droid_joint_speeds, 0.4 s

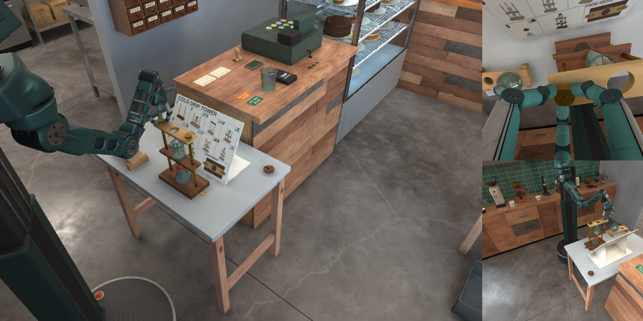R joints -49 40 91 20 -96 156, 397 423 317, 0 0 -100, -15 -99 0, 21, tips 0 -17 151, 18 10 152, -17 10 151. Torso joints 723. Base. Camera 355 -882 1181, 22 72 -66, 95 -31 -3

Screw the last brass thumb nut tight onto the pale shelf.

[-0.06, -0.03, 0.07, -0.27, 0.06, 0.32, 0.96, 0.000, 0.000, 0.000, 0.000, 0.000, 0.000, 0.000, 0.000, 0.000, 0.000, 0.000, 0.000, 0.000]
